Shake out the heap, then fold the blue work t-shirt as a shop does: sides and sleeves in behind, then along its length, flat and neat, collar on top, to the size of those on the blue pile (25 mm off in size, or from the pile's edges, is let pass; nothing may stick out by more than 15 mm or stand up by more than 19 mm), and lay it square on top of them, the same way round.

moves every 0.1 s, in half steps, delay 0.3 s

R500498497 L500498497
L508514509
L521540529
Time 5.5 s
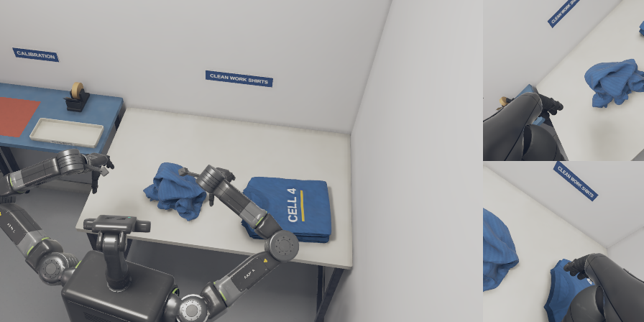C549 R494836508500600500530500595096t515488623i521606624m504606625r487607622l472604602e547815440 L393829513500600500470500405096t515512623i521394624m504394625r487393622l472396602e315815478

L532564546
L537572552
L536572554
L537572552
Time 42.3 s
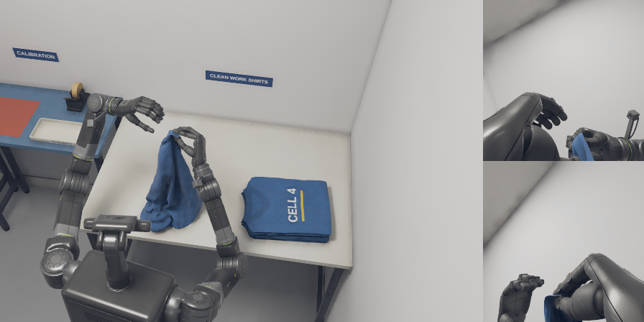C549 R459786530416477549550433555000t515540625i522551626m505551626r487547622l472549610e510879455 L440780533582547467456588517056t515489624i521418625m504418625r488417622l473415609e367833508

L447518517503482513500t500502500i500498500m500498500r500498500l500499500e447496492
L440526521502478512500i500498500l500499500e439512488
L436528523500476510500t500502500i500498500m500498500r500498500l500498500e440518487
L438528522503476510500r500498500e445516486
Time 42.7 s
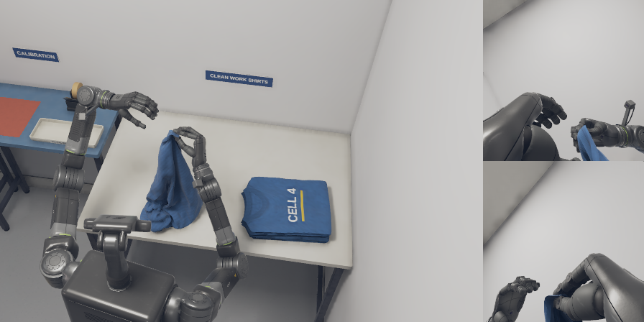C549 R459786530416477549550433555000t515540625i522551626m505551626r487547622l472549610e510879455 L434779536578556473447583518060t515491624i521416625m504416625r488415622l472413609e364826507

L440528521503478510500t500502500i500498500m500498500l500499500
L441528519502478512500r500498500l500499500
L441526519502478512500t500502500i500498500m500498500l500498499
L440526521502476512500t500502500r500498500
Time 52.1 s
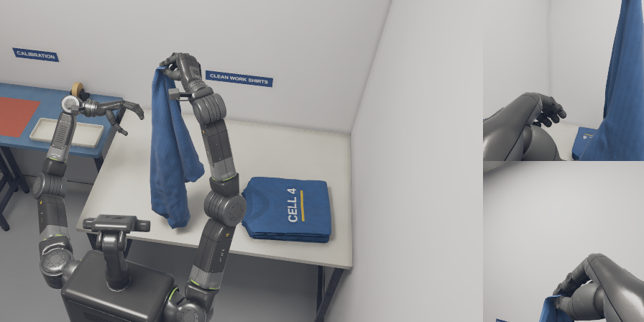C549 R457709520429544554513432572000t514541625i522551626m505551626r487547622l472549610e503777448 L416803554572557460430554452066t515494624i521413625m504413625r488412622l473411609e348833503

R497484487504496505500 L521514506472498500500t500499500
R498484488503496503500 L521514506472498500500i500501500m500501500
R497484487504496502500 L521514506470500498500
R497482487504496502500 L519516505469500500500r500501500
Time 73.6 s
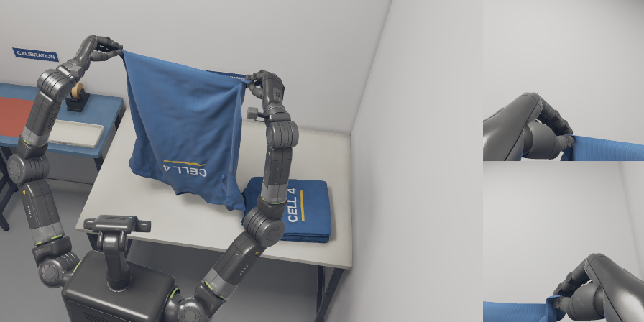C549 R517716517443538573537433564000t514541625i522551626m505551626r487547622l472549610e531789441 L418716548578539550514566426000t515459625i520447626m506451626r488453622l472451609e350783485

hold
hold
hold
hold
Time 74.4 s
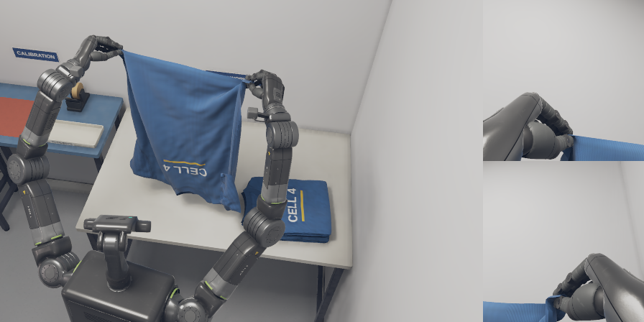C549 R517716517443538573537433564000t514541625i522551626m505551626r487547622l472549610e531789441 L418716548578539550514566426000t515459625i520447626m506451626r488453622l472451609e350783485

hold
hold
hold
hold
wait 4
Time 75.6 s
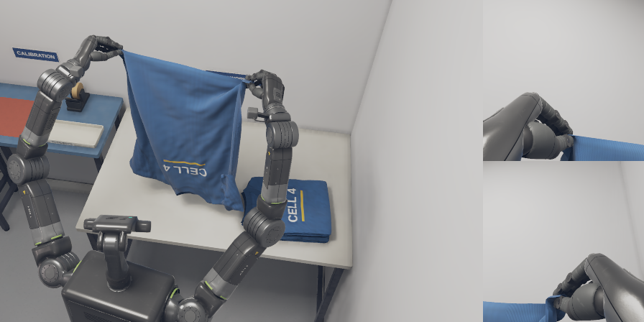C549 R517716517443538573537433564000t514541625i522551626m505551626r487547622l472549610e531789441 L418716548578539550514566426000t515459625i520447626m506451626r488453622l472451609e350783485

R490502475503496497500 L494502474
R481508454508492494500 L489504452
R475512438512490490500 L484504436
R476510435512488490500 L484504433502502499500
R478510438511488488500 L487506436
R479508452510488490500 L490506449
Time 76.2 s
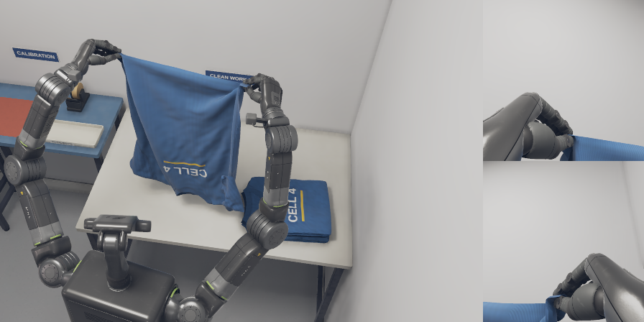C549 R515718512442537572534430563000t514541625i522551626m505551626r487547622l472549610e534791441 L417717543578539550514566426000t515459625i520447626m506451626r488453622l472451609e347783484

R495496504 L504494502e505492496
R518480560503494497500 L519480559e542482507
R531472601 L532472600e572474516
R506488606 L506486606
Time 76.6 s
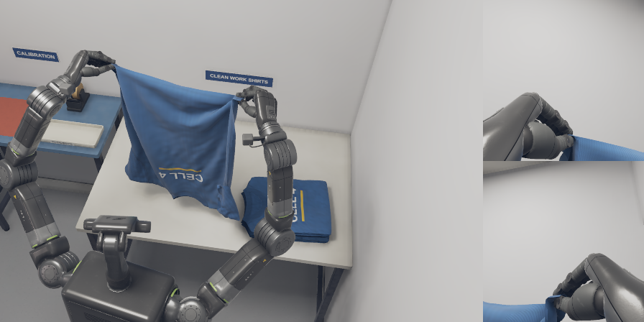C549 R511720502439536571524424560000t514541625i522551626m505551626r487547622l472549610e539798439 L415719532578538549514567427000t515459625i520447626m506451626r488453622l472451609e341785482

R435524591500502500500 L438522592
R369554573e478558562 L367554574
R352524489e495546538 L350526490
R383460384 L383464384
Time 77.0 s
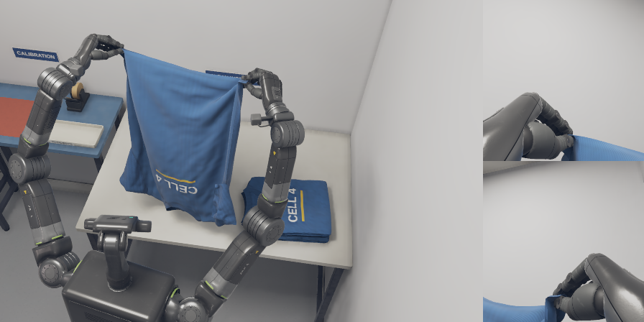C549 R515716517438536569523424560000t514541625i522551626m505551626r487547622l472549610e531791443 L419715547578539549513566426000t515459625i520447626m506451626r488453622l472451609e351782484

R498452329 L497452328e457478453
R624500351 L621498351e496482483
R670534450 L667530452e534490514
R627514546 L629514548e560482526
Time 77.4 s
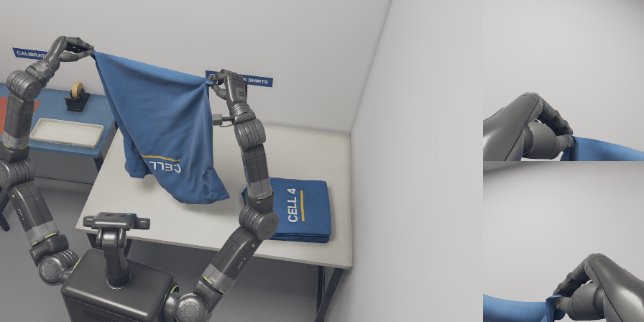C549 R491721520438537570523424561000t514541625i522551626m505551626r487547622l472549610e529796449 L395720551579538549514566426000t515459625i520447626m506451626r488453622l472451609e338789483

R553480601 L555482602e569478521
R514462610 L513468611e581470517
R472482592 L471484591e548490515
R417522575 L414520572e483530517
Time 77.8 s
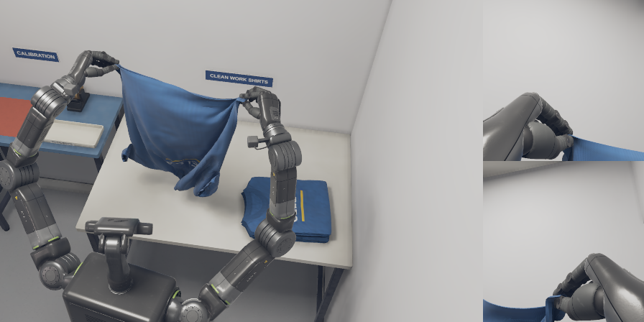C549 R514720503439535571524423559000t514541625i522551626m505551626r487547622l472549610e539799441 L417719533578538550513567427000t515459625i520447626m506451626r488453622l472451609e341785482

R369556560 L364552558e427564515
R363526496 L361524494e417544490
R390476414 L394476414e434506463
R451458370 L453458368e452490459
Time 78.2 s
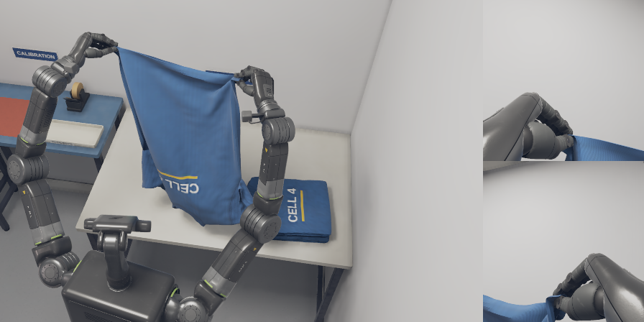C549 R506720523438536570523423560000t514541625i522551626m505551626r487547622l472549610e529792446 L410719554578538549514566426000t515459625i520447626m506451626r488453622l472451609e349784486

R508484383 L506484384501500502500e465500476
R547510444 L547508444
R562512494 L562512496
R556506522 L558506520
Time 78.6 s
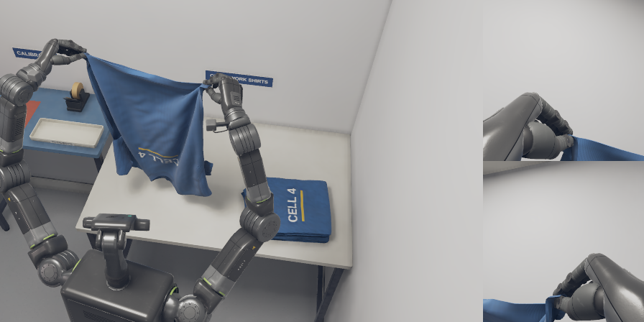C549 R488718510439536570523423559000t514541625i522551626m505551626r487547622l472549610e530795448 L391717540579537549514567427000t515459625i520447626m506451626r488453622l472451609e335789481

R548498518 L546500519
R529496505 L528496506
hold
hold
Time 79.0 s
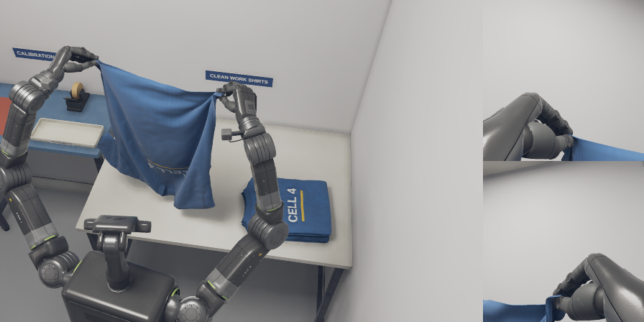C549 R497720508439536570523424560000t514541625i522551626m505551626r487547622l472549610e535798444 L401719538578538549514566426000t515459625i520447626m506451626r488453622l472451609e335789481

hold
hold
hold
hold
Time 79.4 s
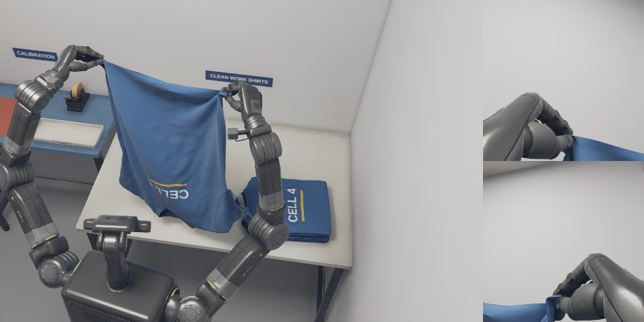C549 R501720508438536570523423560000t514541625i522551626m505551626r487547622l472549610e535798444 L405719538578538549514566426000t515459625i520447626m506451626r488453622l472451609e338788482

L501496494
hold
R501496494 L499494493
L501496494
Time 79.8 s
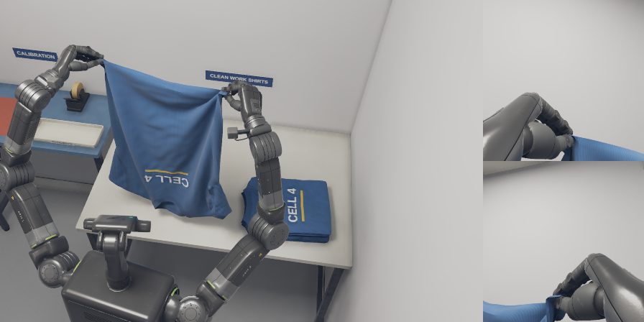C549 R501720509438536570523424560000t514541625i522551626m505551626r487547622l472549610e535798444 L405719539578538549514566426000t515459625i520447626m506451626r488453622l472451609e338788482

hold
hold
hold
hold
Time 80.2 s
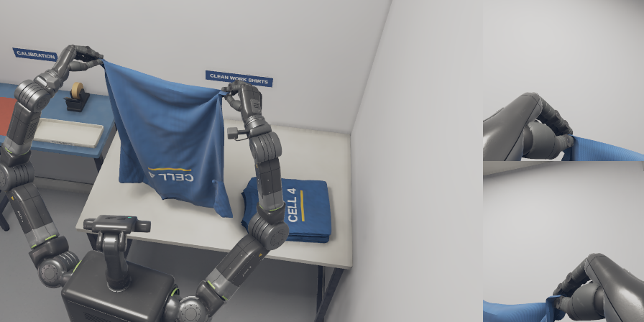C549 R501720509439536570523423560000t514541625i522551626m505551626r487547622l472549610e535798444 L405719538578538549514566426000t515459625i520447626m506451626r488453622l472451609e338788482

hold
hold
hold
hold
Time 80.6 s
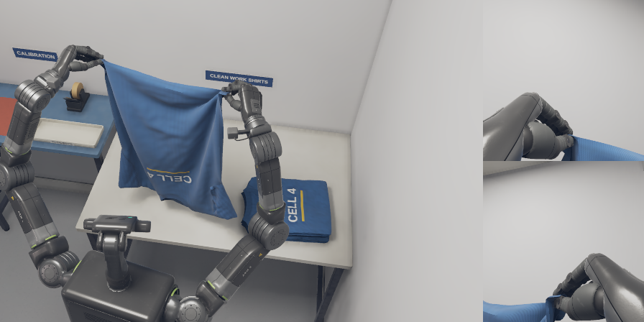C549 R501720509438536570523423560000t514541625i522551626m505551626r487547622l472549610e535798444 L405719538578538549514566426000t515459625i520447626m506451626r488453622l472451609e338788482

hold
hold
hold
hold
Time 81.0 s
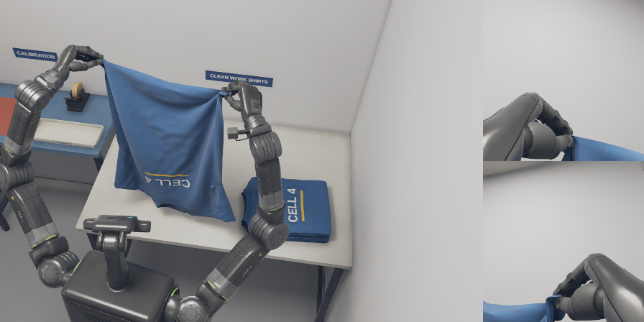C549 R501720509438536570523423560000t514541625i522551626m505551626r487547622l472549610e535798444 L405719538578538549514566426000t515459625i520447626m506451626r488453622l472451609e338788482

hold
hold
hold
hold
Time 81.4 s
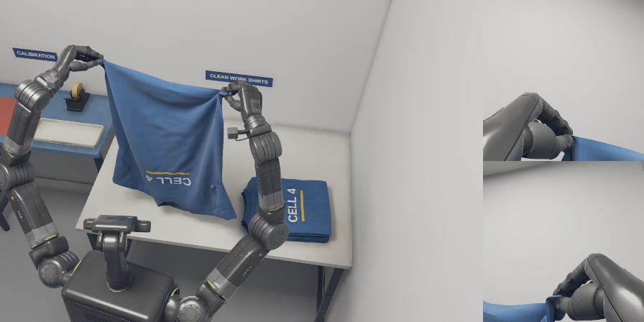C549 R501720509438536570523423560000t514541625i522551626m505551626r487547622l472549610e535798444 L405719538578538549514566426000t515459625i520447626m506451626r488453622l472451609e338788482

hold
hold
hold
R494526499492498506500 L507488497501498502500
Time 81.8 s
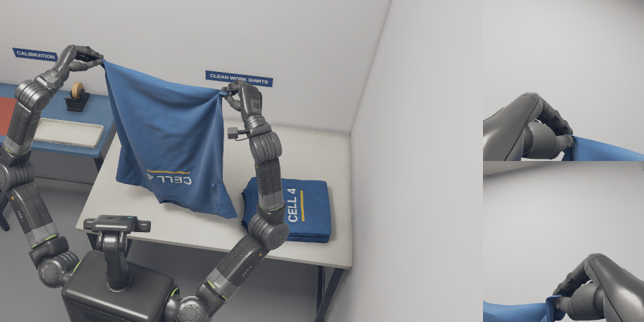C549 R501720509438536570523423560000t514541625i522551626m505551626r487547622l472549610e535798444 L405719538578538549514566426000t515459625i520447626m506451626r488453622l472451609e338788482

R488554504484498513500 L516482497504498502500
R486574509478498518500 L524476498505496503500
R489574509478496518500e518550509 L524476501504496502500
R485574510478496518500e514550511 L524474498504496502500e523478494
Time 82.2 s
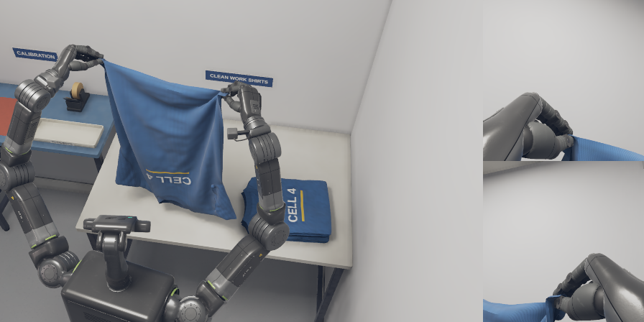C549 R500723509437537569524426562000t514541625i522551626m505551626r487547622l472549610e536799444 L405718538578538550514567427000t515459625i520447626m506451626r488453622l472451609e338787482

R483574508477496516500e513550507 L520476499504496502500
R482570507477496516500e512546506 L520474496507496502500
R482576507477496516500 L520478496
R485576510477496516500 L523478500504496502500
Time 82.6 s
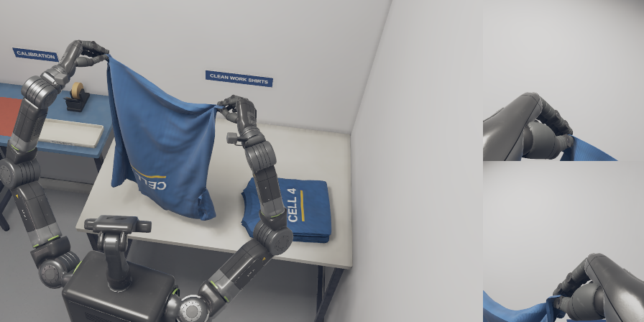C549 R497738511431538562531439573000t514541625i522551626m505551626r487547622l472549610e540809446 L410714539576538552514569429000t515459625i520447626m506451626r488453622l472451609e343784482

R485574510475496517500 L523474500504496502500
R485574510475496517500 L523476500507496502500
R482572509478496518500 L520476496
R469564512483494514500 L517480499504496502500
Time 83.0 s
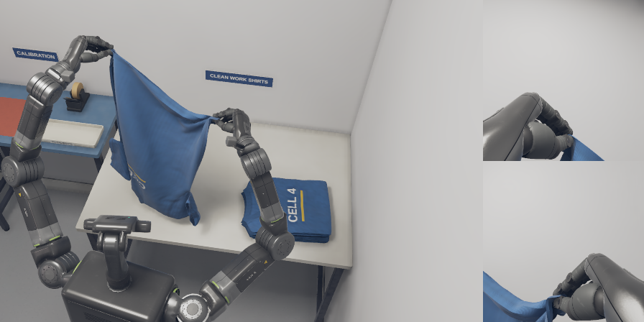C549 R494752513426539554536454581000t514541625i522551626m505551626r487547622l472549610e542818446 L414710540574538555515571431000t515459625i520447626m506451626r488453622l472451609e348780481

R457554517487492513500 L514486499504496502500
R448548519490490513500 L514490499
R448546519493492513500 L513492500504498502500
R448546519493492513500e479544522 L513492500
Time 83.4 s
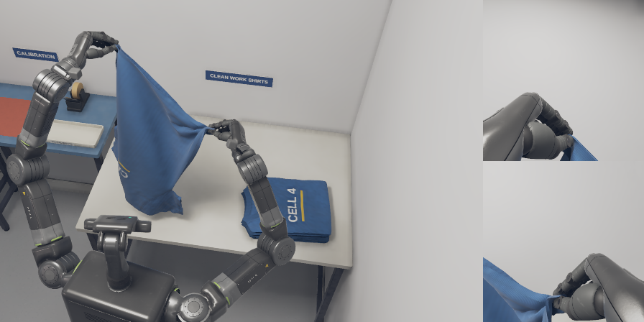C549 R491764515421538548538468587000t514541625i522551626m505551626r487547622l472549610e544826447 L418706540573537557515573433000t515459625i520447626m506451626r488453622l472451609e353777480

R448546519493490513500 L514490499504496502500
R448546519491490515500 L515490496
R447546517492490512500 L514490499504496502500
R447546517492492512500 L514490499
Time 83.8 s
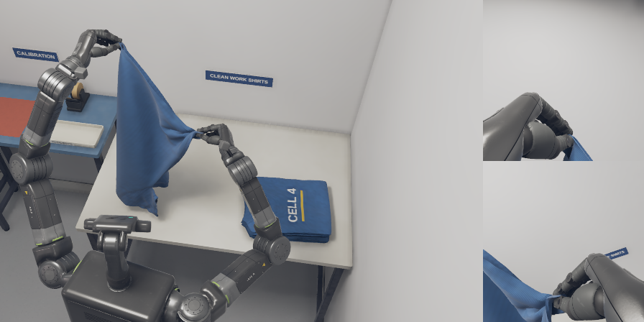C549 R479775519414532540534477591000t514541625i522551626m505551626r487547622l472549610e541834450 L421705541571537560515575435000t515459625i520447626m506451626r488453622l472451609e355775480

R448548519493492513500 L514490499503498503500
R448548519491492515500 L514492499503498503500
R450548517491490515500 L514492499504496502500
R448546519492490512500 L516490497
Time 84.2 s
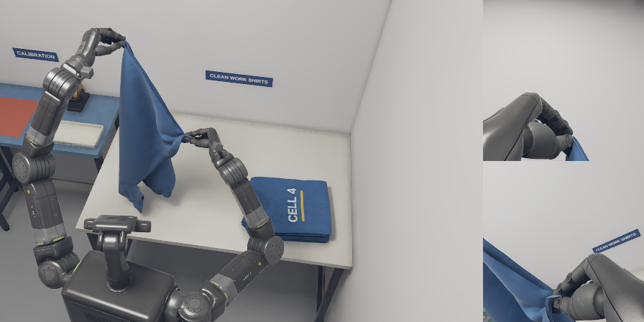C549 R469784523410527533530485594000t514541625i522551626m505551626r487547622l472549610e537841454 L423704541570537562516576437000t515459625i520447626m506451626r488453622l472451609e358774479

R448548519492490512500 L513490497504498502500
R448546519493492513500 L513490497503498503500
R451546516493492513500t504533484i497481491m500491495l500501500 L513492497503496503500
R468530511495496509500t503519492i499493497m499501498r499509501l498508501 L510492497
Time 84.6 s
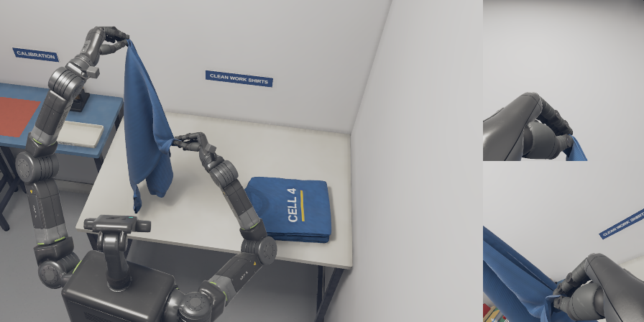C549 R461792526406520527526492596000t514541625i522551626m505551626r487547622l472549610e532849456 L426703541568537564516577439000t515459625i520447626m506451626r488453622l472451609e361773479

Rt501490499i499515501m499517500r498526502l497522502
Rt500469500i500530500m500528501r499534501l500534500
Rt502468501i499531499m500523500r500528499l502527499
Rt500474500i499520498m500514499r502514498l503516498
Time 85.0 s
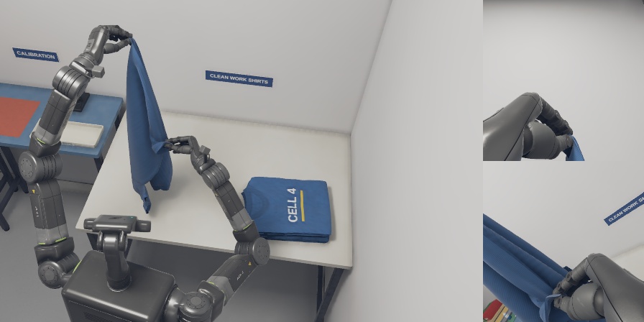C549 R452800530403514522522499598000t514542624i522553626m504554626r487552622l471553610e526856458 L428702542566537565515578440000t515459625i520447626m506451626r488453622l472451609e364771478

Rt500490499m500508499r502506498l502506498
Rr501502499l501503499
hold
hold
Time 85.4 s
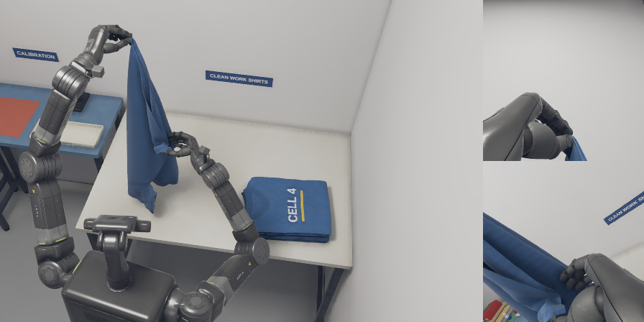C549 R452800530403514522522499598056t515511625i521584625m504580626r487584622l472585610e526856458 L428701542566537565516578440000t515459625i520447626m506451626r488453622l472451609e364771478

R502498496
R515504493501500502500e502514493
R532512489500500503500
R546516486500500503500
